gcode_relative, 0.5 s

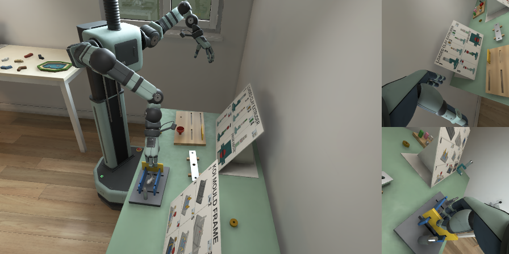R 573 -285 89, 2 4 -100, 54 -84 -3, 2, tips 13 35 105, 18 49 106, 3 49 104, -9 34 56. L 401 298 330, 0 0 -100, -100 0 0, 81, tips 13 10 103, 18 -89 104, 3 -89 105, -11 -90 102. Base. Camera 1057 -772 792, -44 67 -60, 81 58 6

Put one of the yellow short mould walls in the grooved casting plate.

T1 G91 G1 X-1.0 Y0.4 Z-11.4 A0.4 B0.0 C0.0 S0.0
